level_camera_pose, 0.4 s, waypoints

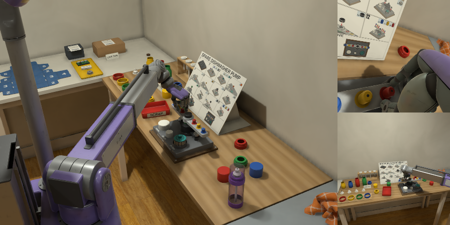R 22 878 1554, 0 100 0, 95 0 -30, 9, tips 15 27 122, 15 69 123, 7 34 79, -8 30 72, -18 31 64. Base. Camera 1856, -2 50 87, 100 5 0
R506719638500600500595500470009t500500500i500500500m500500500r500500500l500500500 B500500500

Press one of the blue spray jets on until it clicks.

R504712639500600499597500477022t500490500i500509500m500502506r500502505l500501504
